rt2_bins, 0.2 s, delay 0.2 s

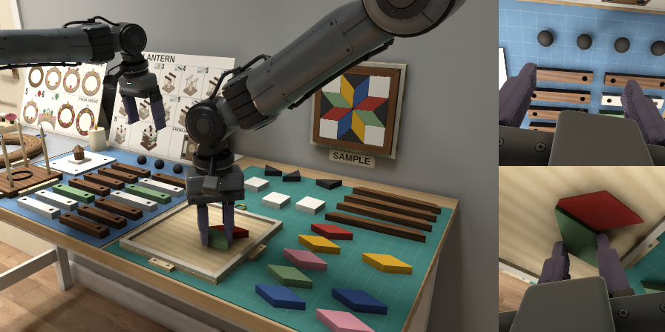R 92 -196 835, 0 0 -100, 70 -72 0, 32. L 325 186 940, 16 -1 -99, -11 -99 0, 94. Base. Camera -453 -603 1219, 80 49 -35, 52 -85 -1

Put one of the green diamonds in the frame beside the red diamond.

0 129 128 128 128 128 128 195 128 128 128 128 128 128 0 128 128 128
